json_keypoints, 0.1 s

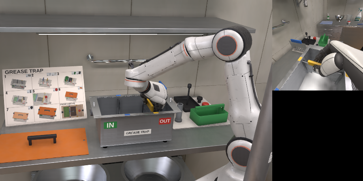R 630 -25 181, 57 -18 -80, -31 -95 -1, 6, tips 21 52 176, 30 80 178, 6 80 178, -18 76 172, -39 77 155. Base. Camera -352 786 761, 74 -55 -38, -58 -81 5
{"arm": {"points": [561.3, -3.9, 276.6, 634.4, -12.6, 180.9, 626.2, -37.7, 180.5], "thumb": [21.4, 52.3, 176.2], "index": [29.9, 80.1, 178.4], "middle": [5.8, 80.0, 177.8], "ring": [-18.1, 76.4, 172.5], "little": [-38.8, 77.0, 155.5]}, "base": [0.0, 0.0, 0.000]}

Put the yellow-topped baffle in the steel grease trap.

{"arm": {"points": [561.6, -4.4, 264.9, 633.4, -15.8, 168.9, 627.2, -34.9, 168.6], "thumb": [20.5, 75.5, 167.9], "index": [28.3, 64.3, 172.5], "middle": [6.2, 74.7, 175.6], "ring": [-17.8, 73.1, 171.3], "little": [-38.8, 76.9, 155.5]}}
